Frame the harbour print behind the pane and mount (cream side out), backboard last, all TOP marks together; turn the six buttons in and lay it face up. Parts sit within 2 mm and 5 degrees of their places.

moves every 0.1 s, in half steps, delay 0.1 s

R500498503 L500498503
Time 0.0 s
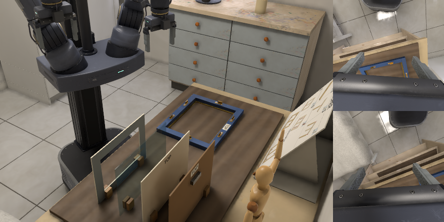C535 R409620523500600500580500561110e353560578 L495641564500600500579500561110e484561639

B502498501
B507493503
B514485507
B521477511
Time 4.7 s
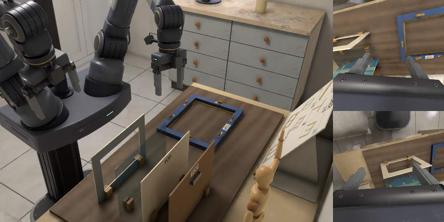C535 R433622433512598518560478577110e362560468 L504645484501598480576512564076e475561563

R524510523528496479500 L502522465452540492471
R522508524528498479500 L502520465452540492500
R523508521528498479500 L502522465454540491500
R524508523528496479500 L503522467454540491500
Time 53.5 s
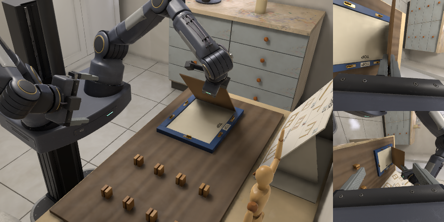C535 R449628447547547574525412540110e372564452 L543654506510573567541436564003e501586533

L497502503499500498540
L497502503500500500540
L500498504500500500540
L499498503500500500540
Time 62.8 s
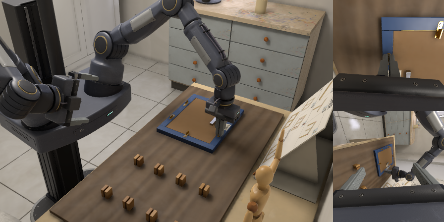C535 R449628447547547574525412540110e372564452 L549691488500600501423499564002e509590541

L492498512498596501500
L494498513500602500500
L495498515500602500500
L499498515500602500500e519514534
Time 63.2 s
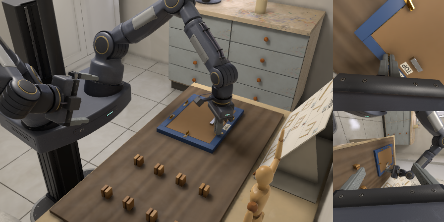C535 R449628447547547574525412540110e372564452 L547691491500600500491500600002e512591548

L501498515501600502500
L503498514501584502500
L503498509501562502516
L502498506500536500500
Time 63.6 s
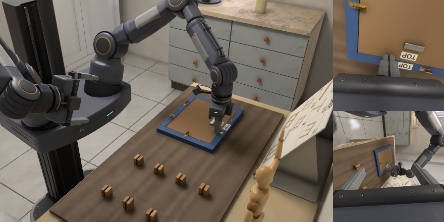C535 R449628447547547574525412540110e372564452 L548691493500600500546500589002e514593552

hold
hold
hold
hold
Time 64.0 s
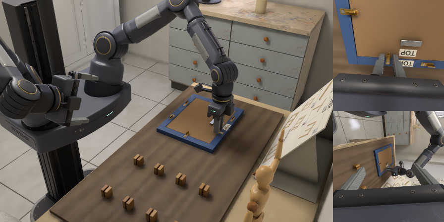C535 R449628447547547574525412540110e372564452 L548691494500600500555500584018e515593554

L497496503
L499478503500502500500
L501460504500506500500
L506466511500522500500
L513484519500540500500
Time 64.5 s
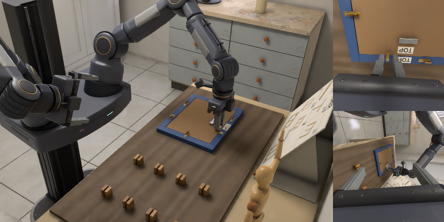C535 R449628447547547574525412540110e372564452 L548686494500600500558500581018e514592554

L521498528500556500500
L527498533500568500500
L528498536500576500500
L529498538500580500500e517522534
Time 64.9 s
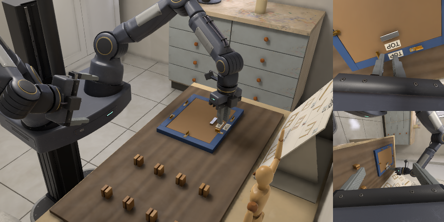C535 R449628447547547574525412540110e372564452 L554685501500600500590500543018e516593561

L532500539500582500500e517524534
L531500538500582500500e513522529
L528498535500578500500e512518526
L524498531500570500500e509518524
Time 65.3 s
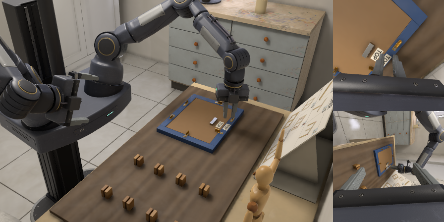C535 R449628447547547574525412540110e372564452 L560685508500600500600500492018e518597567

L520498527500558500500
L517500523500548500500
L513498517499534498500
L506500511499522498500
